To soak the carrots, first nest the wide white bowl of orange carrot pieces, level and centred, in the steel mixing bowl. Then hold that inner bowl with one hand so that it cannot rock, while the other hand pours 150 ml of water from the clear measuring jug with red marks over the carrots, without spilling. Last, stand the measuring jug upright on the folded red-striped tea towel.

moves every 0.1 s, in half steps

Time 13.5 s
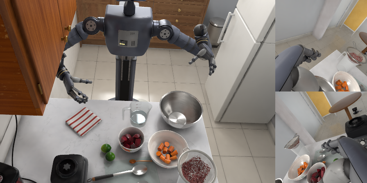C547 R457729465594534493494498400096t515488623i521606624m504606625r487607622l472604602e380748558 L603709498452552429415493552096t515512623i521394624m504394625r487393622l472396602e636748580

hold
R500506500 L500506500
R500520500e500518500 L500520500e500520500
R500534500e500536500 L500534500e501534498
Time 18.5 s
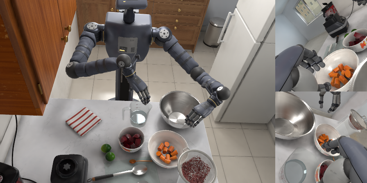C547 R524747477500600500581500442096t515488623i521606624m504607625r487607622l472604602e433733506 L592757443466591476575542552035t515478624i521428625m504428625r488427622l473425609e618756535

Rt500482490i500518489m500515491r500513492l499507495
Rt499480487i500522484m500516489r500516489l498515488
Rt500486488i500517486m500516488r500516488l498517485 L500500500
Rt503492492m500511491l499512488
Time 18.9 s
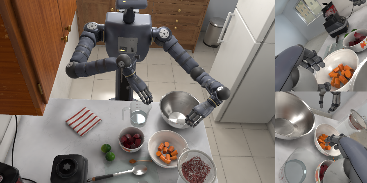C547 R524747477500600500581500442096t514467611i521626612m504624614r487622611l470617592e433733506 L592757443466591476575542552035t515478624i521428625m504428625r488427622l473425609e618756535

Rt502497496r500508493
Rt499499498l499504495
R500504500t498503502i500497502m500497502r500500501l500502498
R505530498i500497502m500498501r500498502e504522502
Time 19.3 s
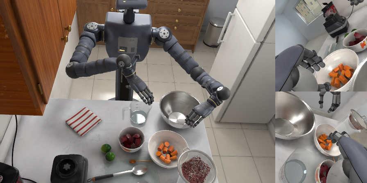C547 R524747476500600500581500442096t515464607i521629608m504630609r487630605l470622587e433733506 L592757443466591476575542552035t515478624i521428626m504428625r488427622l473425609e618756535

R511560497m500497503e504540505
R513586496t500504503i500498502m500499501e503552508
R513596496t500500501i500501499m500501500
R507590499t500504503i500498501m500499500
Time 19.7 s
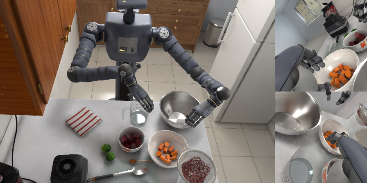C547 R527764476500600500581500442096t515468610i521626610m504628611r487628607l470622587e433744507 L592757443466591476575542552035t515478624i521428625m504428625r488427622l473425609e618756535

R502572501t500499499i500501500
R499542502t500499499i500500501m500499501
hold
hold
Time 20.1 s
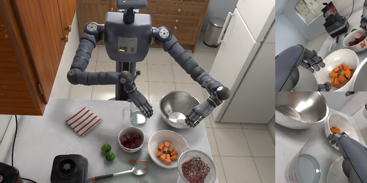C547 R527774476500600500581500442096t515467609i521626610m504627611r487628607l470622587e432749509 L592757443466591476575542552035t515478624i521428625m504428625r488427622l473425609e618756535

hold
Ri500491507m500491507r500492507l502492508
Ri500487509m500488509r500488509l502489510
Ri500486509m500487509r500488509l501489510
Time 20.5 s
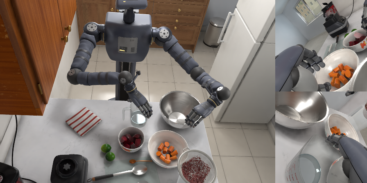C547 R527774476500600500581500442096t515467609i521620615m504620617r487621613l472616593e432749509 L592757443466591476575542552035t515478624i521428625m504428625r488427622l473425609e618756535

Ri500495504m500487508r500487508l500489508
Ri500499500m500491504r500492505l500494505
Rt500506504i500496501m500501498r500497502l500498501
Ri500495502
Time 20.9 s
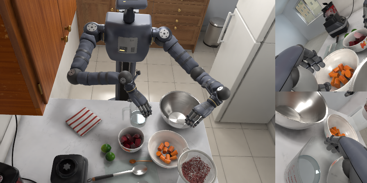C547 R527774476500600500581500442096t515466609i521617617m504611623r488610620l472607600e432749509 L592757443466591476575542552035t515478624i521428625m504428625r488427622l473425609e618756535

Rt501507506i500495503m500502499r500499500l500499500
Rt501505504i500494503r500499500
Rt501503502i500493504m500499501
Ri500492504m500498501r500498501l499502499
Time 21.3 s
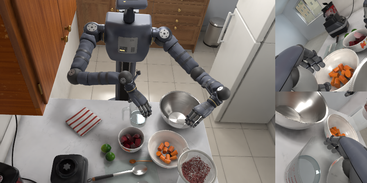C547 R527774476500600500581500442096t515472614i521616618m504613621r487610620l473604603e432749509 L592757443466591476575542552035t515478624i521428625m504428625r488427622l473425609e618756535

R497504501500510500500t500502501i500492504m500497501l499501499
R500504500500524500500
R500504500502536501500
R500504500501544503500t502500500l500501500
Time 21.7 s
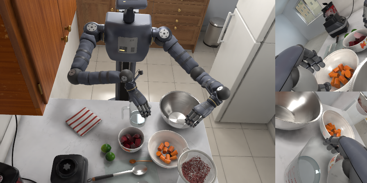C547 R527774476501600500571499430096t514474615i522615619m504610622r488608621l472604602e433749509 L592757444466591476575542552035t515478624i521428626m504428625r488427622l473425609e618756535

R500504500501552503500e527504496
R499504502502558501500
R499506502502564501500e536488491
R497506501501568503500i498494502r500499501e539458484
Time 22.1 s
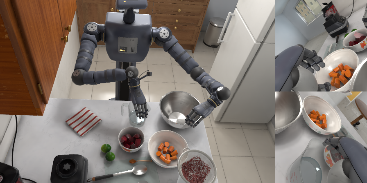C547 R527774476501600500536500407096t515474615i522613620m504610622r488608621l472605602e440748507 L592757443466591476575542552035t515478624i521428626m504428625r488427622l473425609e618756535

R497504501501572503500t501503502i498493503m500498501l500499501e543436482
R500504500502574501500t501502501i498494502r500497501e551424483
R500504500502576501500t502502501i498495502m500499501r500496501e556416488
R500504500502576501500r500496501e564418494
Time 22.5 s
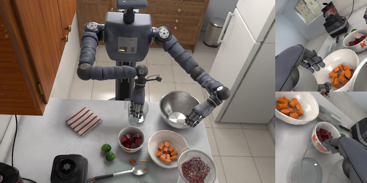C547 R527774476501600500483500401096t514475615i522612621m504609623r487608621l472604602e450732504 L592757444466591476575542552035t515478624i521428625m504428625r488427622l473425609e618756535

R500504500502576501500e566430502 Le500500500
R497504501502574501500t501502501i498493503m500499500r501497501e566458507
R497504501502570501500e563474509
R499504502502566501500
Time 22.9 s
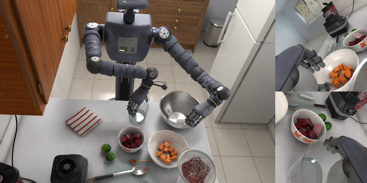C547 R527774475500600500435500424096t515476616i521612621m504609623r487607621l472604602e464721505 L592757444466591476575542552035t515478624i521428625m504428625r488427622l473425609e618756535

R501504503502562501500t501503501i498491503m500499500r501496501e553502511
R501504503500556500500e548496511
R500504500500548500500t500504502i498490503m500498501r501494502e537486512
R500504500501542498500e533486510
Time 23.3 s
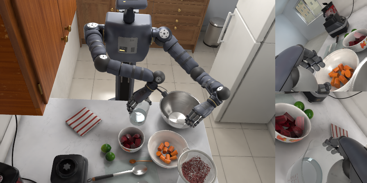C547 R527774476500600499410499457096t515476616i521611621m504608623r487607621l472604602e473719508 L592757444466591476575542552035t515478624i521428625m504428625r488427622l473425609e618756535

R500504500501532498500t500505503m500497501r501493502e525486508
hold
R502504501t500507503r501494502
hold
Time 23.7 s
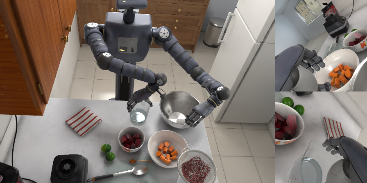C547 R527774476500600500405500470096t515476616i521610621m504607624r487606622l472604602e476717509 L592757444466591476575542552035t515478624i521428625m504428625r488427622l473425609e618756535

hold
Rt499503501i500496501m500499500r501497501
Rt499500500i501500500m501500500r500499500
Rt499498499i500502499m500502499r500501499l500502499
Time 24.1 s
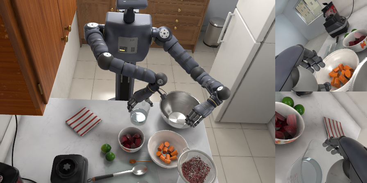C547 R527774476500600500405500470096t516476616i521611621m504608624r487606622l472604602e477717509 L592757444466591476575542552035t515478624i521428625m504428625r488427622l473425609e618756535

Rt498497498i500503498m500503498r500503498l500503498
Rt498496498i499503498m500504498r500504498l500504497
Rt500493495i500509494m500512492r501509495l500510493
Rt500490489i500512491m500515489r501517488l499514488
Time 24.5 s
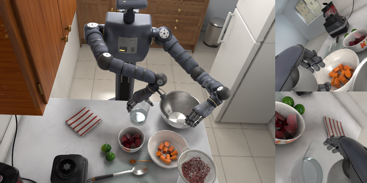C547 R527774476501600500405500470096t514471613i521615618m504613621r487611619l472607601e476718509 L592757443466591476575542552035t515478624i521428625m504428625r488427622l473425609e618756535

Rt501491489i500510492m500513491
Rm500508495
Ri500503498r500504497
Rt503499498
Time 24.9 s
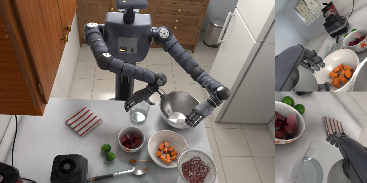C547 R527774476501600500405501470096t513463605i521626610m504627612r487626608l472617593e476718509 L592757443466591476575542552035t515478624i521428625m504428625r488427622l473425609e618756535

Rl499504497
Rt503499499
Rt503499499l499504496
Rl499503496
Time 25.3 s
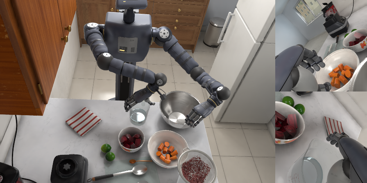C547 R527774476501600500405501470096t515463605i521626610m504627612r487627608l471620589e476718509 L592757443466591476575542552035t515478624i521428625m504428625r488427622l473425609e618756535

R498486499499498502500
R497456501497492501500
R492442503493484496500t500501501
R484448505489476490500t499503504
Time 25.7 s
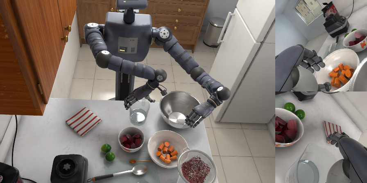C547 R526767476501600497407500464096t516463605i521627610m504627612r487627608l471620589e473712508 L592757443465591476575542552035t515478624i521428625m504428625r488427622l473425609e618756535

R472466506487472486500
R466484505485470486500t499503504e419466492
R466496505484470483500e420458499
R468500506486470484500e418466503
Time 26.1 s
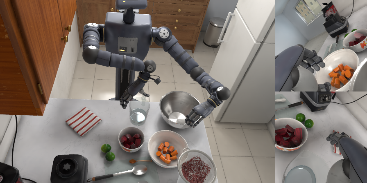C547 R520762476515598487418505444096t515466610i521627610m504627612r487627608l471620589e456704507 L592757443466591476575542552035t515478624i521428625m504428625r488427622l473425609e618756535

R468500506485470486500
R466498505485470486500
R473498504490476488500
R487500503
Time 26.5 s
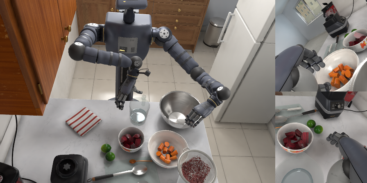C547 R514762477528594482432506427096t515467610i521627610m504627612r487627608l471620589e439702508 L592757443466591476575542552035t515478624i521428625m504428625r488427622l473425609e618756535

R499500502498498499500
hold
hold
Re496516495
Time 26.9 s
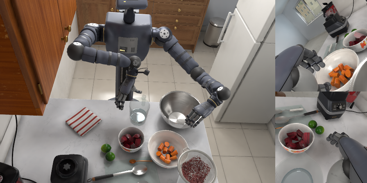C547 R514762477529594482433506426096t515467610i521627610m504627612r487627608l471620589e438702508 L593757443465591476575542552035t515478624i521428625m504428625r488427622l473425609e618756535

Re494542490
Re493558487
Re495564488
Re500562491
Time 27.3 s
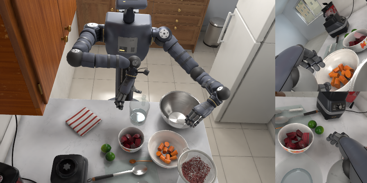C547 R514762477529594482433506426096t515467610i521627610m504627612r487627608l471620589e437713506 L592757443466591476575542552035t515478624i521428625m504428625r488427622l473425609e618756535

Re498550495
hold
hold
hold
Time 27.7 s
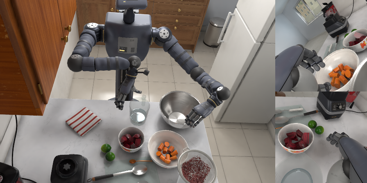C547 R514762477529594482433506426096t515467610i521627610m504627612r487627608l471620589e437720505 L592757443466591476575542552035t515478624i521428625m504428625r488427622l473425609e618756535

hold
Le506494505
Le519482512
Le526472515
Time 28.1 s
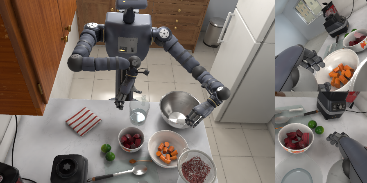C547 R514762477529594482433506426096t515467610i521627610m504627612r487627608l471620589e437719505 L592757443466591476575542552035t515478624i521428625m504428625r488427622l473425609e620754536

Le526470515
Le524470515
Le522470514
Le520468513
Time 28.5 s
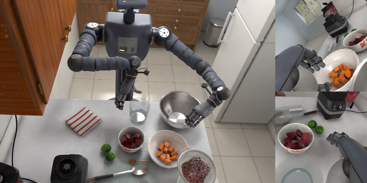C547 R514762477529594482433506426096t515467610i521627610m504627612r487627608l471620589e437719505 L592757443466591476575542552035t515478624i521428625m504428625r488427622l473425609e625747539

Le517470511
Le515470510
L500500500
hold
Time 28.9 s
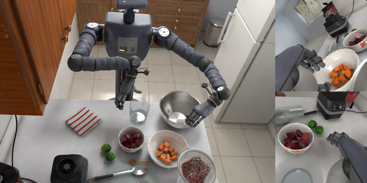C547 R514762478529594482433506426096t515467610i521627610m504627612r487627608l471620589e437719505 L592757443466591476575542552035t515478624i521428625m504428625r488427622l473425609e628742541

hold
R494502499498492495500e478494504
R487502500496482491500
R479502501493474487500
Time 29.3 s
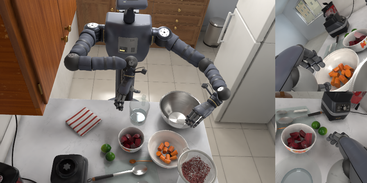C547 R513762477534592482440507420096t515467610i521627610m504627612r487627608l471620589e433719506 L593757443465591476575542552035t515478624i521428625m504428625r488427622l473425609e628742541

R478502500492470485500
R479502498492470485500
R479502498492470485500
R480504499490468484500
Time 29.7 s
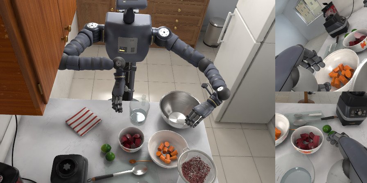C547 R508762477549586487462507408096t515467610i521627610m504627612r487627608l471620589e416723511 L592757443466591476575542552035t515478624i521428625m504428625r488427622l473425609e628742541

R480504499490468484500
R478502500492468485500
R479504498493470483500 L498504499
R479506498491470482500 L495526493501498498500
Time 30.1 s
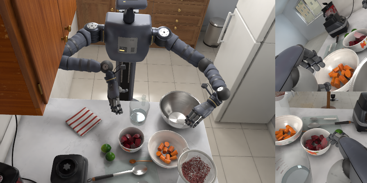C547 R504763477561579495486504401096t515467610i521627610m504627612r487627608l471620589e401728519 L592758443466591476575542552035t515478624i521428625m504428625r488427622l473425609e628742541

R479508498490472479500 L490550484505498496500
R479510496490476475500 L487572478505500494500
R479512496490480472500 L484584474506500492500e474520476
R481516497490484468500 L480590474504500493500e473522477
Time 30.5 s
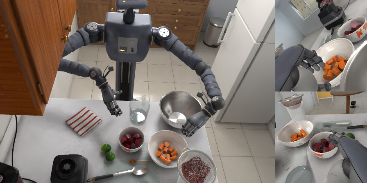C547 R500765477575566501504497400096t515467610i521627610m504627612r487627608l471620589e390735530 L589774438470593480576536554035t515478624i521428625m504428625r488427622l473425609e624746537

R484518501490488466500 L478584477502500496500
R484520501490490466500 L481572484
R485520499492490467500 L486556488
R487522500493490465500 L488542492
